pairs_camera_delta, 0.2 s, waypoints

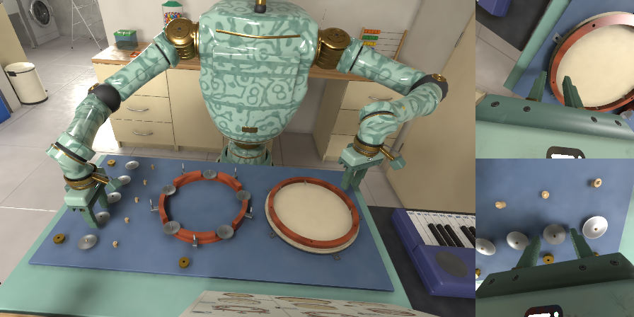R -371 148 696, -5 78 63, -2 63 -78, 56. L 327 71 750, -4 78 62, -93 20 -32, 32. Base. Camera 603, 5 -78 -62

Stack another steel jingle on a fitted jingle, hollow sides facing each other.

R: position x=+0 y=+5 z=+5 rotation rx=-0.2 ry=+0.0 rz=+0.1 | L: position x=+0 y=+0 z=+0 | base forward=+0 left=+0 turn_left=+0.0
